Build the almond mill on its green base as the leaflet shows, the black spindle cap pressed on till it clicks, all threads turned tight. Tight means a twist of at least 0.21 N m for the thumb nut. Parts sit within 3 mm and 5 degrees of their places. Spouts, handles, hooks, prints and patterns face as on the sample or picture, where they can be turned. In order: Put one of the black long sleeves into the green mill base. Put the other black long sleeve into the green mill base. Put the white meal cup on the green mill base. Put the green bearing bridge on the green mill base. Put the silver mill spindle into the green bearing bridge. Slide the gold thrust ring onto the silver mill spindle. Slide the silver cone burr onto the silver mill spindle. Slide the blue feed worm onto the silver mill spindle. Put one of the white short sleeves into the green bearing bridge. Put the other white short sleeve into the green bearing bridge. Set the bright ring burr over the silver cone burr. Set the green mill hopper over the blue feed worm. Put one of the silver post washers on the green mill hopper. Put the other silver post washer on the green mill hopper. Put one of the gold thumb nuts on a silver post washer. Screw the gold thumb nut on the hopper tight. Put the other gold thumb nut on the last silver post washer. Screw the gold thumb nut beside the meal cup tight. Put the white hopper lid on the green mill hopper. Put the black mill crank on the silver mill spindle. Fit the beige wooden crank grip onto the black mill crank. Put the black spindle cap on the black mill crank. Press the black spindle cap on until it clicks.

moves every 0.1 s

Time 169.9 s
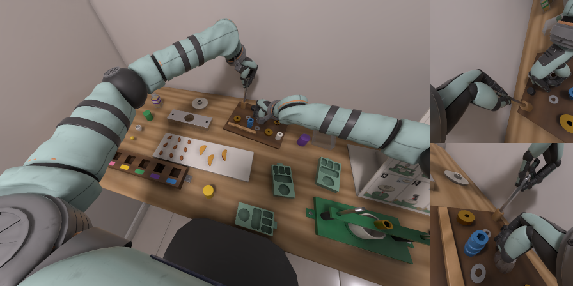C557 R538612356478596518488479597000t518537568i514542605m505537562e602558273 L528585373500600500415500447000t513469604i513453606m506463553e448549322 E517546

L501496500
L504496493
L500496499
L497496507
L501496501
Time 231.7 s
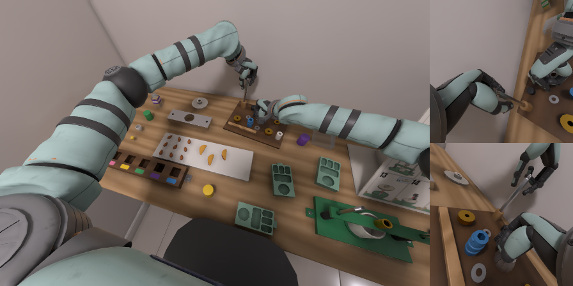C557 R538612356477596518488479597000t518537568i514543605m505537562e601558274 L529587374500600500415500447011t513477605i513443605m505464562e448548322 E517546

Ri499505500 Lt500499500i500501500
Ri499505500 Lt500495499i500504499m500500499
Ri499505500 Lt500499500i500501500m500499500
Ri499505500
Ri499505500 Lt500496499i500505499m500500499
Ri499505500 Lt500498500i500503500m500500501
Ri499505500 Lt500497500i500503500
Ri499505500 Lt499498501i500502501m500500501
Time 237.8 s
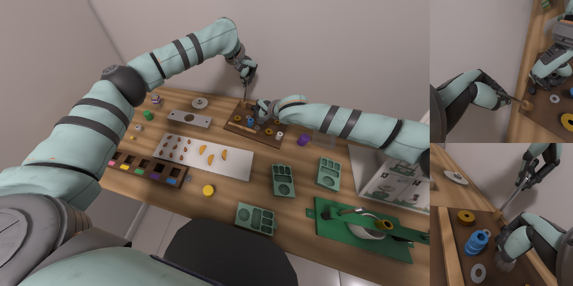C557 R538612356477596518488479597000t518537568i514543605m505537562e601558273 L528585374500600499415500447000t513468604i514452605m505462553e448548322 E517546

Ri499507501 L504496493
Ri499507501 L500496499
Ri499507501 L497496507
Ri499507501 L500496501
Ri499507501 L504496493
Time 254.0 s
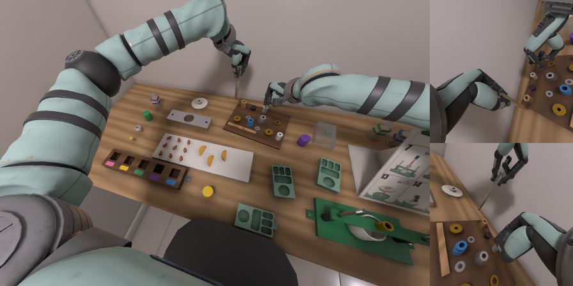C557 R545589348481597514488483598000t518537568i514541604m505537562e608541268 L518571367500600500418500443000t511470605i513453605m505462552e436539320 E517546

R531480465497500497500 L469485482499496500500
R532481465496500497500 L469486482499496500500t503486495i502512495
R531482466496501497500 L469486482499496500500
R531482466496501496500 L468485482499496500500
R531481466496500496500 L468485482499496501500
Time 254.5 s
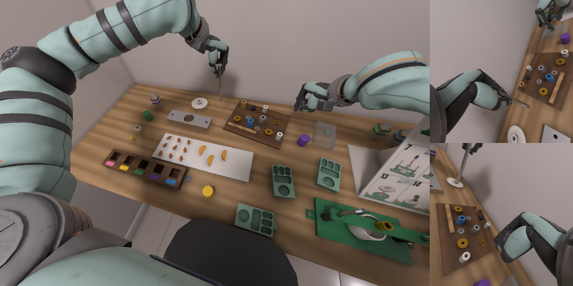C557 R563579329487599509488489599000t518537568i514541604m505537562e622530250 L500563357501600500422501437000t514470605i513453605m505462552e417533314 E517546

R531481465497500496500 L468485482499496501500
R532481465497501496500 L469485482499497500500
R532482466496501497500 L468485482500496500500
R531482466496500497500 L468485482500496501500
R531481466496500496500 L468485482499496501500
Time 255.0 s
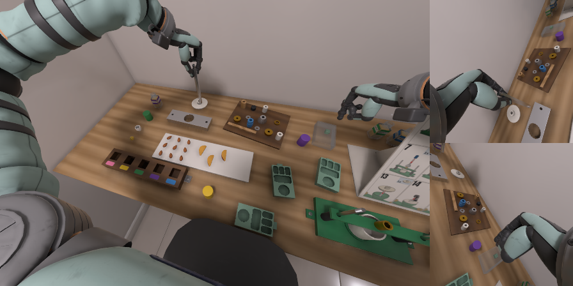C557 R580569310493600504488495599000t518537568i514541604m505537562e630523227 L483555348500600500427500431000t514470605i513453605m505462552e401527304 E517546

R531480466496500496500 L468485482499496500500
R531481466496500496500 L468485482499496500500
R530482468497501497500 L468484482499496500500
R527483471497501497500 L469484483499496500500t500486495
R521487478 L469485483500496500500
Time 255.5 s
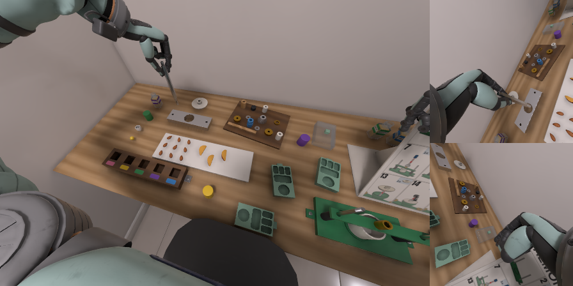C557 R596559294499600499489501599000t518537568i514541604m505537562e630520205 L466548339501600500433501426000t514470605i513453605m505462552e388522288 E517546

R514491485498500498500 L469486483500497501500
R507495492 L475488486499497501500
L482491490499498500500
L490495495
hold
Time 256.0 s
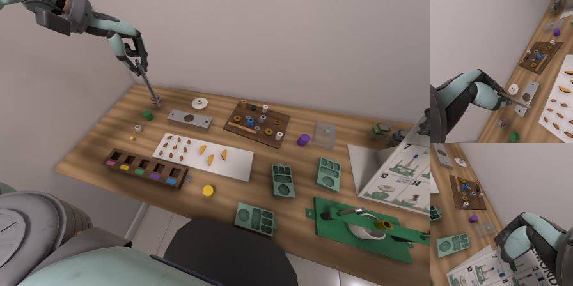C557 R599558291500600498489502599000t518537568i514541604m505537562e629519200 L456544333501600500436500423000t513470605i513453605m505462552e382519275 E517546

L500498500
hold
B500499499
B497494491
B491484477
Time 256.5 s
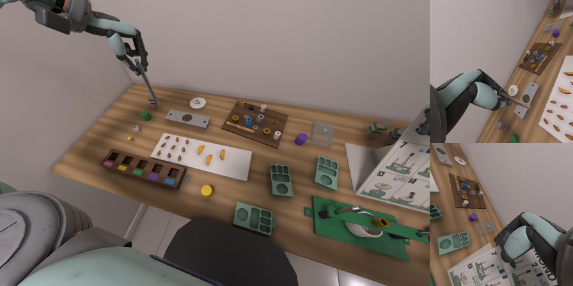C557 R599558291501600497489503599000t518537568i514541604m505537562e630519201 L456544333501600499436500423000t513470605i513453605m505462552e382519274 E517546

B485474462
B480465449
B476459439
B474455434
B473455433
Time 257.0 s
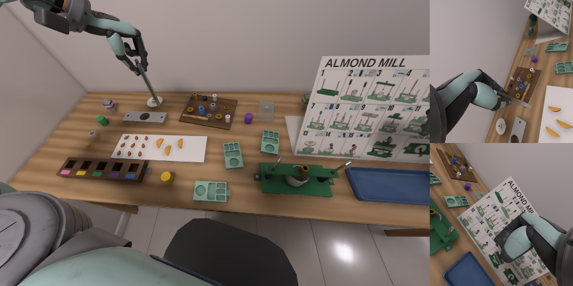C557 R599558291500600498489502599000t518537568i514541604m505537562e626519205 L456543333500600500436500423000t513470605i513453605m505462552e377519274 E517546

B475458437
B479464445
B483472457
B489481472
B495491487
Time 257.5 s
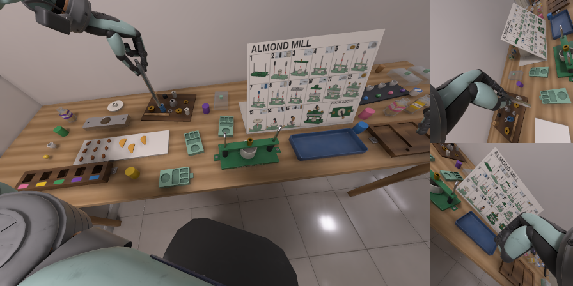C556 R598558292500600498489502599000t518537568i514541604m505537562e627520203 L455543334500600500436500423000t513470605i513453605m505462552e379519277 E517546

hold
hold
hold
hold
hold
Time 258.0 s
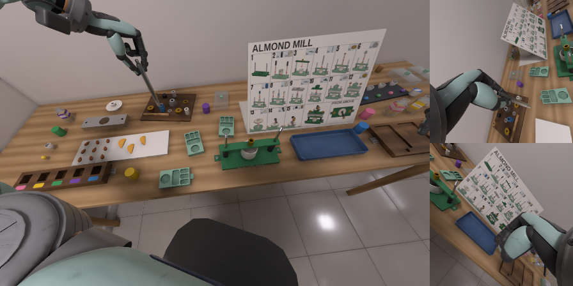C557 R599558291501600498489502599000t518537568i514541604m505537562e629519200 L456543333500600500436500423000t513470605i513453605m505462552e382519275 E517546

hold
hold
hold
hold
L509498496
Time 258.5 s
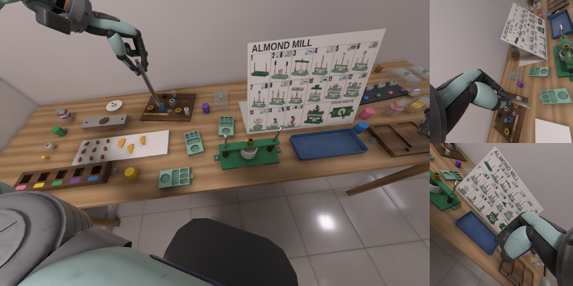C557 R599558291501600498489502599000t518537568i514541604m505537562e629519200 L456543333500600499436500423000t513470605i513453605m505462552e382519275 E517546

L520498493500501500500
L532502490500503500500
L542507488500503500500
L546509488500503500500
L547510487500504500500
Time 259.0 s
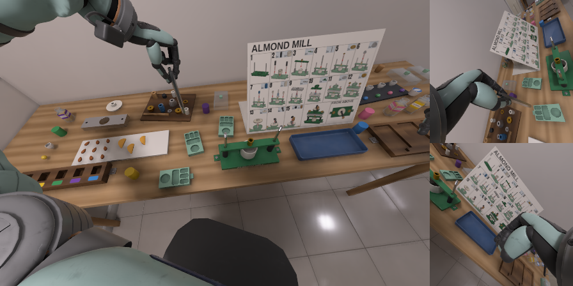C557 R599558291501600498489502599000t518537568i514541604m505537562e629519200 L477547328500600499432499427000t513470605i513453605m505462552e390521290 E517546

L548510486501504499500
L548510486501503499500
L547509486500503499500
L547509486500503499500
L547510486500503499500
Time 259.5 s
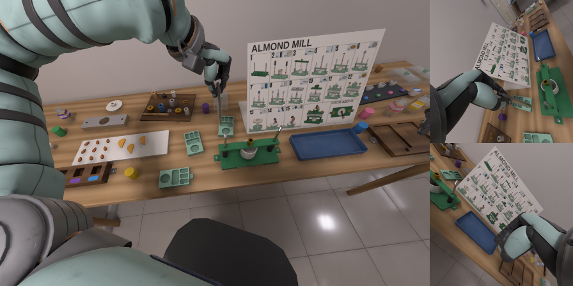C557 R599558291501600498489502599000t518537568i514541604m505537562e629519200 L504554321500600500428500431000t513470605i513453605m505462552e411522309 E517546

L546510486500504499500
L544509488500503500500
L540508489500503500500
L528509491
L515509495
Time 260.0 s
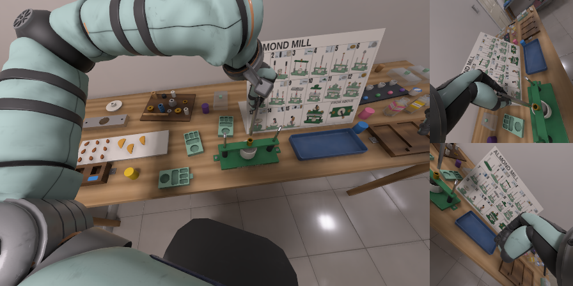C557 R599558291500600498489502599000t518537568i514541604m505537562e629519200 L525560315499600499424499435000t513470605i513453605m505462552e434523318 E517546

L505505498
L499501499500501499500
hold
hold
hold
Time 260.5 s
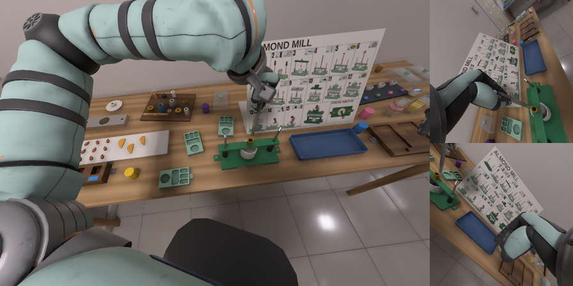C557 R599558291500600498489502599000t518537568i514541604m505537562e629519200 L526561315500600499424500435000t513470605i513453605m505462552e435525318 E517546

hold
hold
hold
hold
hold
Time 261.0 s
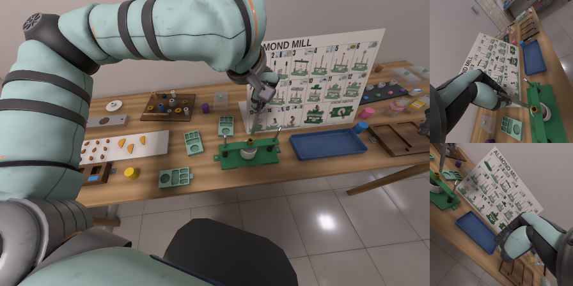C557 R599558291500600498489502599000t518537568i514541604m505537562e629519200 L526561315500600499424500435000t513470605i513453605m505462552e435525318 E517546

hold
L498497498
hold
L498497498
hold
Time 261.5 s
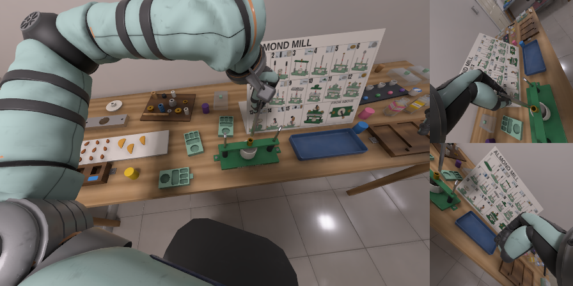C557 R599558291500600498489502599000t518537568i514541604m505537562e629519200 L525560314500600499424500435000t513470605i513453605m505462552e435524318 E517546

hold
L498503495
L496507491499500501500
L497505493
hold
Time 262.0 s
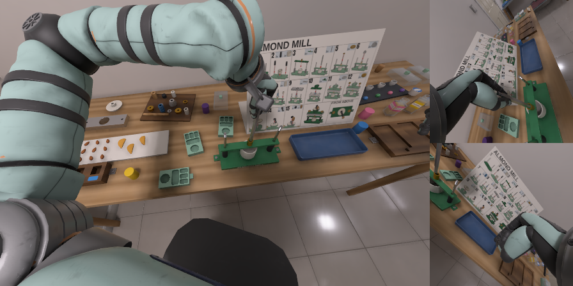C557 R599558291500600498489502599000t518537568i514541604m505537562e629519200 L525563312499600498424498435000t513470605i513453605m505462552e435525318 E517546

hold
hold
hold
hold
hold
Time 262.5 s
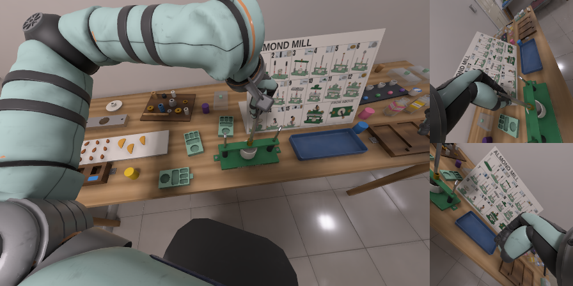C557 R599558291500600498489502599000t518537568i514541604m505537562e629519200 L525563312499600498424498435000t513470605i513453605m505462552e435525318 E517546

L499499500
L499500502
L499502502
L499503500
L499503499
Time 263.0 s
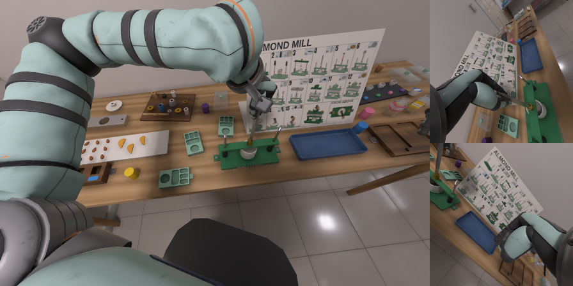C557 R599558291500600498489502599000t518537568i514541604m505537562e629519200 L525565313499600498424498435000t513470605i513453605m505462552e435526319 E517546

L499503499
L499503499
L498503499
L498502500
Lt500486495
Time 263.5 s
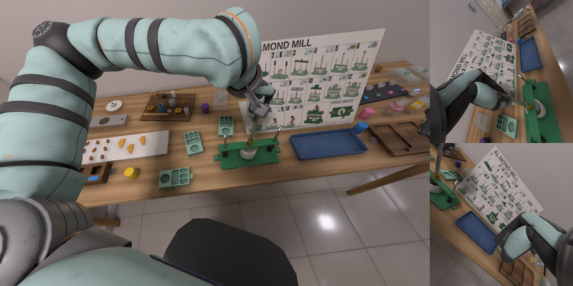C557 R599558291500600498489502599000t518537568i514541604m505537562e629519200 L525567313499600498424498435000t513470605i513453605m505462552e435527319 E517546

hold
hold
L500501498t502478491i504520490m500500501
L500504497t505469484i506529483
L499506497t505468483i506530482
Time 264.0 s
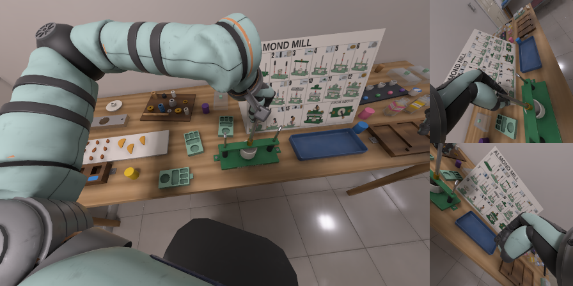C557 R599558291500600498489502599000t518537568i514541604m505537562e629519200 L525568313499600498424498435000t510469604i514453605m505462553e435528319 E517546

L499506497t505475489i505523488
Lt503492498i501508497
Lt503502500i499499500
L499499499t504502500i500498500
Lt503502500i499497500
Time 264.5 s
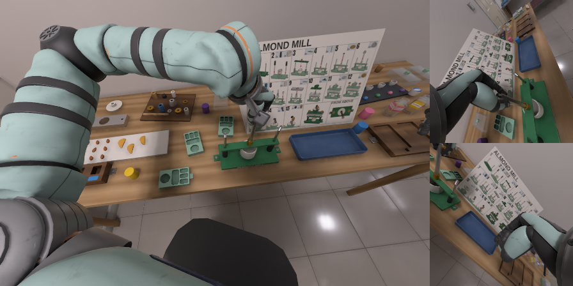C557 R599558291500600498489502599000t518537568i514541604m505537562e629519200 L525570312499600498424498435002t509472604i514452605m505462553e436529319 E517546

Lt502502500i499497500
Lt502505500i499494500m500501501
Lt502506500i499493500m500501504
Lt502504500i500495500m500500504
Lm500500504
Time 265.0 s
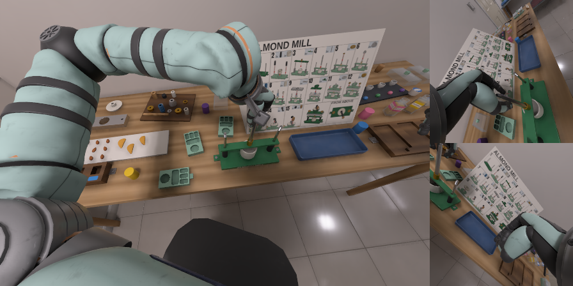C557 R599558291500600498489502599000t518537568i514541604m505537562e629519200 L525570312499600498424498435011t512477604i513445605m506463557e436529319 E517546

Lt501500500
Lm500500502
Lm500500502
hold
Lm500500502
L499497499
L499490499m500500502
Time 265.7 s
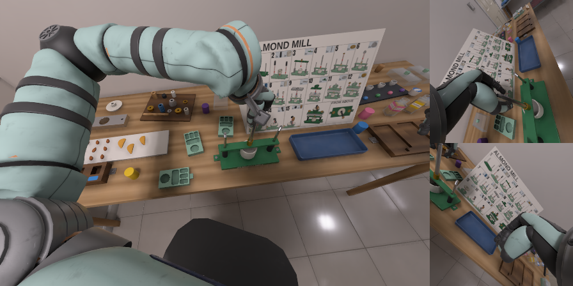C557 R599558291500600498489502599000t518537568i514541604m505537562e629519200 L525569312499600498424498435011t512477604i513444605m506463561e436529319 E517546

L499482499
L498480499
L498482500m500500501
L499488500
hold
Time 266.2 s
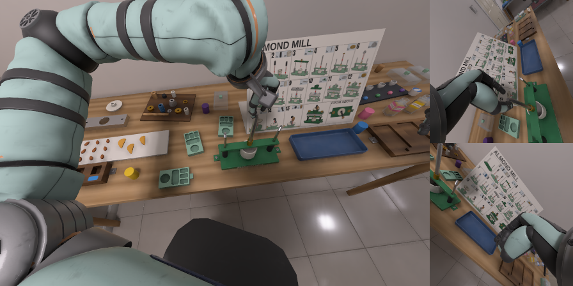C557 R599558291500600498489502599000t518537568i514541604m505537562e629519200 L525561312499600498424498435011t512477604i513444605m506463562e436523318 E517546

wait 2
Lt500501500i499498500
Lt500508502i499490502
Lt500519502i499478502
Lt501527500i500473499
Lt501526497i501477496
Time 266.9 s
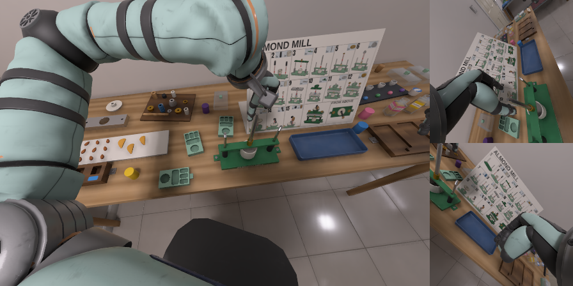C557 R599558291500600498489502599000t518537568i514541604m505537562e629519200 L525561312499600498424498435037t512493607i512424607m506463562e436523318 E517546

hold
hold
hold
hold
hold
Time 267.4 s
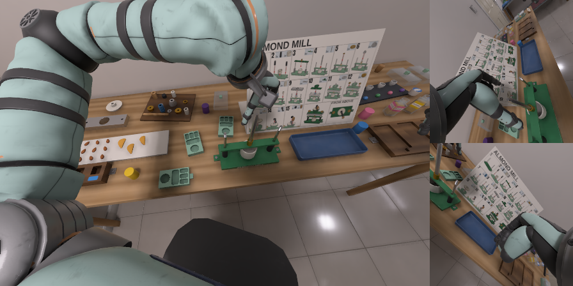C557 R599558291500600498489502599000t518537568i514541604m505537562e629519200 L525561312499600498424498435059t513510603i513415605m506463562e436523318 E517546

L491502507500498500500t500493501i500502500
L483505516500496500500t500490498i500507496
L476508525500494500500t500486493i500511491
L470510531500493500500t500486487i500509489
L468512533501492500500t500489488i500508488
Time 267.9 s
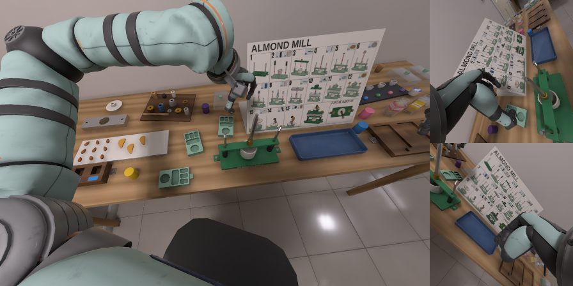C557 R599558291500600498489502599000t518537568i514541604m505537562e629519200 L514566325499600498431498428035t514493596i513428597m506463562e425527317 E517546

L467512534501492500500t500489492i501509493
L467512535500492500500t500496500i500501500
L467512535501491500500t500493499i501507497m500500498
L467512535501491500500t500497499i500504499m499500500
L467512535501492500500i501506496m500500499
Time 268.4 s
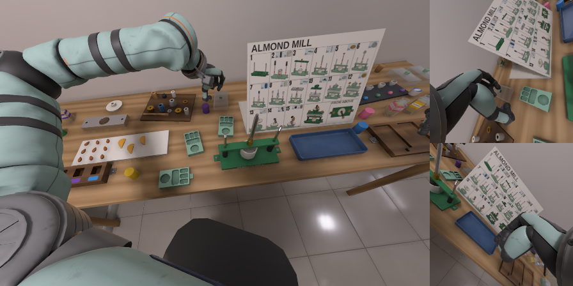C557 R599558291500600498489502599000t518537568i514541604m505537562e629519200 L496574345500600498443499418021t514484591i514437591m505463561e410533312 E517546

L467513535501492500500t500501499i500501500m500500501
L467513535501492500500t500500499i500503500
L467512535501492500500t500493498i501509498m500500499
L467512534501491500500t500499500i500500501m500500501
L468512534500491501500
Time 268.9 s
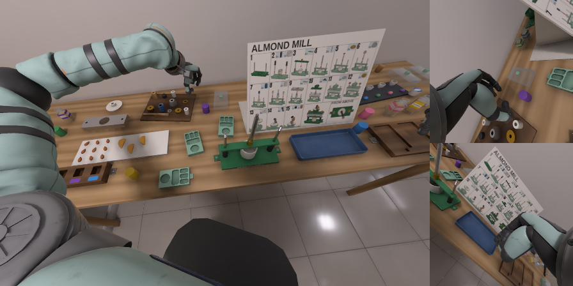C557 R599558291500600498489502599000t518537568i514541604m505537562e629519200 L478582365500600499457499410016t513481589i514442591m505463562e403538307 E517546

L467512535501492501500
L468513535501492500500
L469515533501492500500i500499500
L475522526501494500500
L482528519501495500500
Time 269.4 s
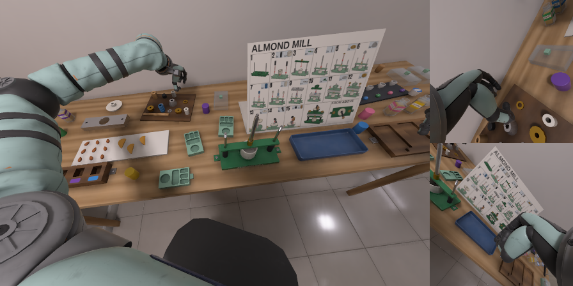C557 R599558291500600498489502599000t518537568i514541604m505537562e629519200 L462593383500600499470499405020t513483590i514438592m505463563e402543307 E517546

L491526510
L497519503
L499509500
hold
hold
hold
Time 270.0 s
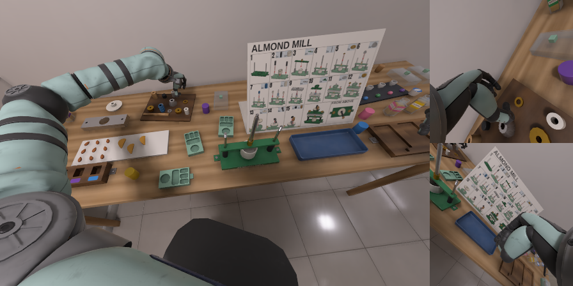C557 R599558291500600498489502599000t518537568i514541604m505537562e629519200 L460600385500600500471500404020t513483590i514438592m505463563e403548308 E517546

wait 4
L500498498
L501498498
hold
hold
hold
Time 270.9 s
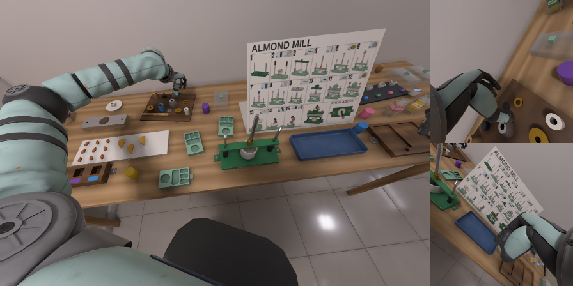C557 R599558291500600498489502599000t518537568i514541604m505537562e629519200 L460600385500600500471500404020t513483590i514438592m505463563e403548308 E517546

L501509499
L501520499
L501524499
L500524499
L500517499
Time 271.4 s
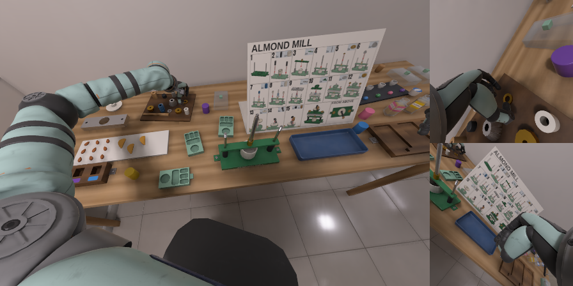C557 R599558291500600498489502599000t518537568i514541604m505537562e629519200 L461612384500600499471499404020t513483590i514438592m505463563e404553308 E517546

L500510499
L500507499
L500505499
L500502499
hold
hold
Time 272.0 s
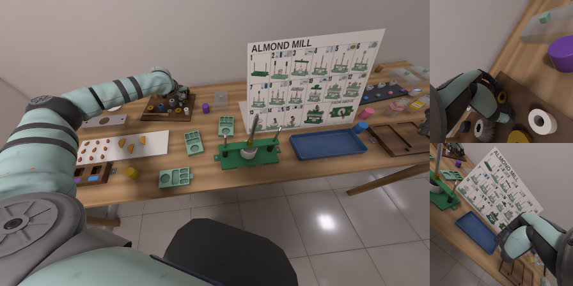C557 R599558291500600498489502599000t518537568i514541604m505537562e629519200 L461615385500600500471500404020t513483590i514438591m505463563e405555309 E517546

Lt501495500i500505500
hold
L500499498
Li500505500
Li500505500
